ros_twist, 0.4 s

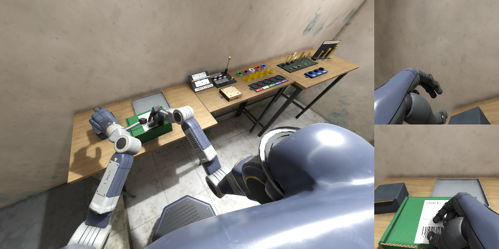R 549 -31 105, 12 67 -73, 99 -13 4, 8, tips 14 30 124, 15 64 125, 6 44 74, -10 40 66, -21 39 60. L 596 143 189, 73 28 -62, -55 -29 -78, 30, tips 15 -25 124, 24 -69 125, 7 -70 125, -10 -40 66, -21 -39 60. Base. Camera 99 -32 624, 55 -26 -80, -43 -90 0

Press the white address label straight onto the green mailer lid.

right_twist: {linear: {x: 0.000, y: -0.001, z: -0.024}, angular: {x: 0.00, y: 0.00, z: 0.00}}
right_gripper: {position: 0.008}
right_thumb: {thumb_x: 0.000, thumb_y: 0.000, thumb_z: 0.000}
right_index: {index_x: 0.000, index_y: 0.000, index_z: 0.000}
right_middle: {middle_x: 0.000, middle_y: 0.000, middle_z: 0.000}
right_ring: {ring_x: 0.000, ring_y: 0.000, ring_z: 0.000}
right_little: {little_x: 0.000, little_y: 0.000, little_z: 0.000}
left_twist: {linear: {x: 0.001, y: 0.000, z: -0.001}, angular: {x: 0.00, y: 0.00, z: 0.00}}
left_gripper: {position: 0.031}
left_thumb: {thumb_x: 0.000, thumb_y: 0.000, thumb_z: 0.000}
left_index: {index_x: 0.000, index_y: 0.000, index_z: 0.000}
left_middle: {middle_x: 0.000, middle_y: 0.000, middle_z: 0.000}
left_ring: {ring_x: 0.000, ring_y: 0.000, ring_z: 0.000}
left_little: {little_x: 0.000, little_y: 0.000, little_z: 0.000}
cmd_vel: {linear: {x: 0.000, y: 0.000}, angular: {z: 0.000}}
